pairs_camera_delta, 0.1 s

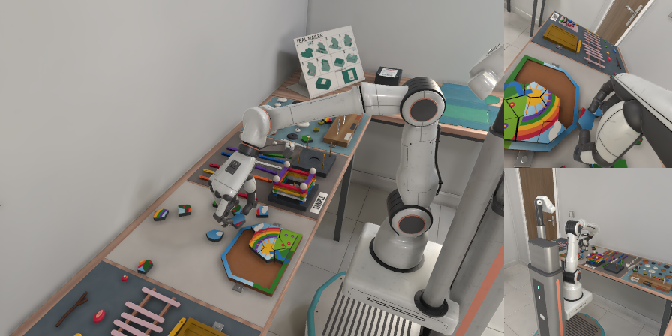R -41 150 1087, 5 85 52, -71 40 -58, 25, tips 24 35 155, 24 99 156, 9 65 89, -14 61 79, -31 59 72. Camera 787, -1 -82 -57

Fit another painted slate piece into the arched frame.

position x=+15 y=+11 z=-13 rotation rx=-0.7 ry=-10.2 rz=-8.2 grip=-15 thumb thumb_x=+1 thumb_y=+11 thumb_z=-3 index index_x=+2 index_y=-11 index_z=-4 middle middle_x=+0 middle_y=+0 middle_z=+0 ring ring_x=+0 ring_y=+0 ring_z=+0 little little_x=+1 little_y=+0 little_z=+0
